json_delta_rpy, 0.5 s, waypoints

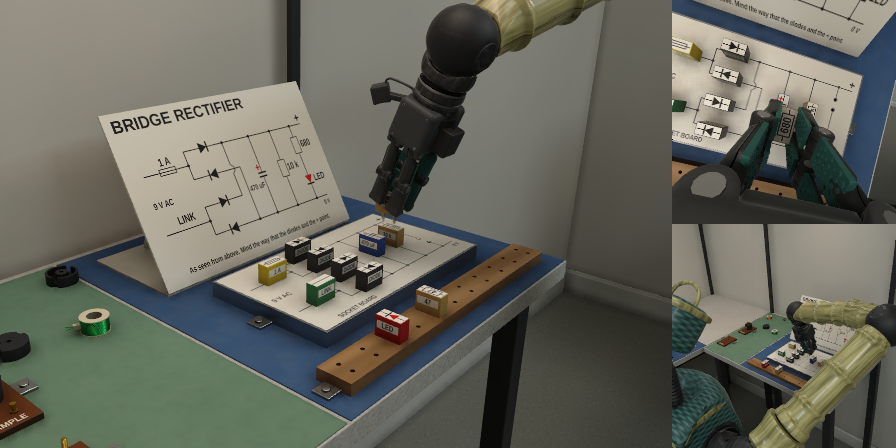R 733 -12 97, 37 -3 -93, -8 -100 0, 17. Camera 273 791 410, 53 -77 -36, -82 -58 2

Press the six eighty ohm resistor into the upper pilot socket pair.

{"arm": {"position": {"x": 44.0, "y": -87.9, "z": -32.2}, "rotation": {"roll": -0.2, "pitch": -0.1, "yaw": -0.1}, "grip": 0.00}}
